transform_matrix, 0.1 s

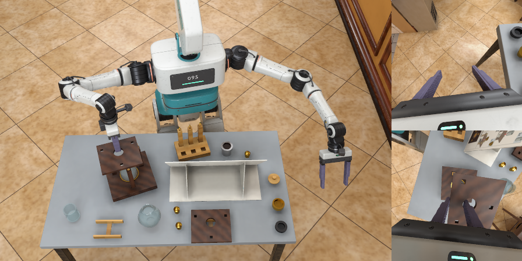R 365 -380 263, 2 -1 -100, 99 10 2, 43. L 650 534 71, 50 -4 -86, -7 -100 0, 96. Base. Camera 1440 -228 1655, -61 11 -79, 20 98 -2
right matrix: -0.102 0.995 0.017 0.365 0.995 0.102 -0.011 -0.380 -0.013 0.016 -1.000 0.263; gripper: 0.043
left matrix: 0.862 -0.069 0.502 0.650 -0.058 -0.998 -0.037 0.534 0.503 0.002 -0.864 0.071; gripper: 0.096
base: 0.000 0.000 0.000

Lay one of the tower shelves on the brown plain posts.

right matrix: -0.132 0.991 0.011 0.341 0.991 0.132 -0.001 -0.369 -0.002 0.010 -1.000 0.245; gripper: 0.033
left matrix: 0.862 -0.068 0.502 0.650 -0.058 -0.998 -0.036 0.534 0.503 0.001 -0.864 0.071
